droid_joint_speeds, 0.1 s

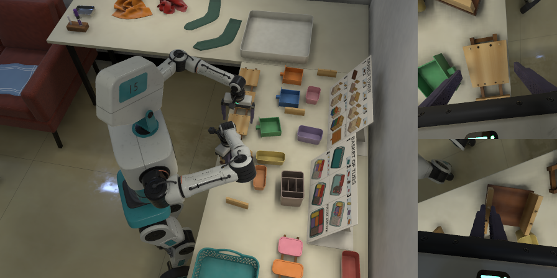R joints 99 9 -115 99 -84 65 146, 392 -1 863, 0 0 -100, 86 51 0, 10. L joints 83 39 -94 85 86 -81 -75, 521 221 870, 0 0 -100, -86 52 0, 128. Torso joints 382. Base. Camera 90 -960 2470, 13 57 -81, 95 -31 -7

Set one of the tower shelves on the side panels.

[-0.06, -0.02, -0.04, -0.03, -0.05, -0.04, 0.00, 1.00, -0.26, -0.07, -0.06, -0.15, -0.17, 0.25, -0.03, 0.00, 0.000, 0.000, 0.000, 0.00]
